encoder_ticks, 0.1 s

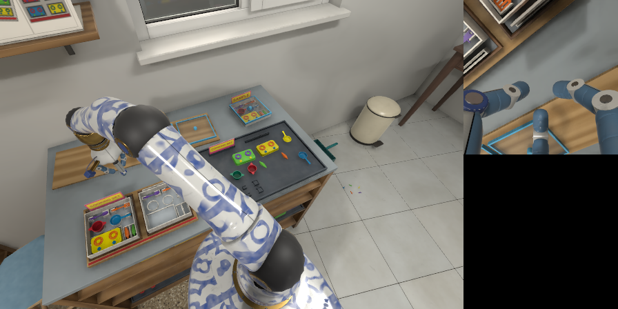R joints -28 53 2 67 -4 57 9, 589 288 114, 5 0 -100, 92 38 5, 30, tips 0 -23 147, 20 12 146, -20 11 146. Torso joints 514. Base. Camera 7 118 781, 55 -27 -79, -44 -90 0
1731,2656,2074,2806,2003,2700,2149,30,0,-23,147,20,12,146,-20,11,146,514,0,0,2048

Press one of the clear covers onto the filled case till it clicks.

1783,2662,2079,2800,1963,2654,2024,30,0,-23,146,21,12,147,-20,12,146,514,0,0,2048
